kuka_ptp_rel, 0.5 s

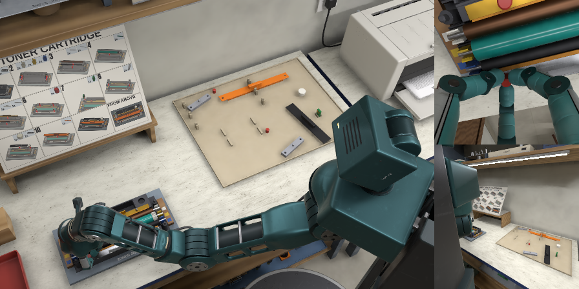R joints -34 53 80 -14 -95 -165, 568 302 59, 0 -1 -100, -97 -24 1, 7, tips 0 -12 152, 10 6 152, -11 6 151. Torso joints 461. Base. Camera 36 581 1252, 30 -51 -80, -85 -53 3

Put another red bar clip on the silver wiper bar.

PTP_REL {A1 0.01, A2 0.01, A3 -0.05, A4 0.01, A5 0.03, A6 0.00}
GRIP(14.1)
SET_thumb({thumb_x 0.0, thumb_y -7.4, thumb_z 2.3})
SET_index({index_x 6.5, index_y 4.1, index_z 2.3})
SET_middle({middle_x -6.8, middle_y 5.5, middle_z 2.9})
